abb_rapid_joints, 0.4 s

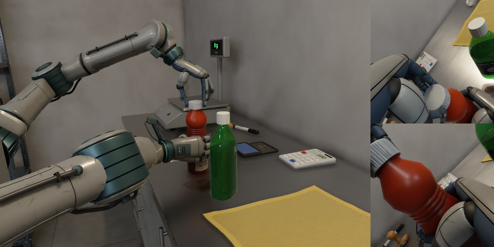R joints 98 -22 66 64 -6 77 -6, 602 328 100, 60 79 -11, 80 -60 1, 34, tips 15 20 120, 21 73 122, 4 65 121, -13 70 119, -27 88 105. L joints 140 61 60 86 -44 -83 23, 581 304 220, 0 0 -100, -92 39 0, 35, tips 15 -21 121, 21 -72 123, 4 -71 123, -12 -67 120, -28 -69 108. Torso joints 744. Camera 331 -469 374, 26 93 -26, 96 -28 -5
T_ROB_R: MoveAbsJ [98.4,-22.1,66.3,64.3,-5.8,76.7,-5.9], vmax, fine, tool0;
T_ROB_R: g_MoveTo 33.9;
T_ROB_R: Set_thumb [15.2,20.3,120.3];
T_ROB_R: Set_index [20.8,73.1,122.4];
T_ROB_R: Set_middle [3.8,65.4,121.2];
T_ROB_R: Set_ring [-12.5,70.1,118.6];
T_ROB_R: Set_little [-27.4,88.3,104.5];
T_ROB_L: MoveAbsJ [140.5,61.4,60.2,86.0,-44.2,-83.2,22.8], vmax, fine, tool0;
T_ROB_L: g_MoveTo 35.1;
T_ROB_L: Set_thumb [15.2,-21.2,121.3];
T_ROB_L: Set_index [21.1,-71.7,123.2];
T_ROB_L: Set_middle [3.7,-70.8,122.5];
T_ROB_L: Set_ring [-12.5,-66.7,119.7];
T_ROB_L: Set_little [-27.9,-68.7,107.9];
Set_torso [743.7];

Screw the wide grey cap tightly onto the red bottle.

T_ROB_R: MoveAbsJ [98.3,-21.9,66.3,64.3,-5.8,76.4,-5.7], vmax, fine, tool0;
T_ROB_R: g_MoveTo 18.8;
T_ROB_R: Set_thumb [15.2,42.3,115.8];
T_ROB_R: Set_index [20.0,63.3,121.0];
T_ROB_R: Set_middle [4.3,57.7,118.5];
T_ROB_R: Set_ring [-11.8,63.4,117.5];
T_ROB_R: Set_little [-27.3,87.8,105.0];
T_ROB_L: MoveAbsJ [132.7,59.6,67.1,76.5,-29.9,-90.0,-1.0], vmax, fine, tool0;
T_ROB_L: g_MoveTo 19.5;
T_ROB_L: Set_thumb [16.3,-48.4,111.4];
T_ROB_L: Set_index [20.6,-50.0,117.2];
T_ROB_L: Set_middle [4.6,-62.7,120.1];
T_ROB_L: Set_little [-28.0,-68.6,107.9];
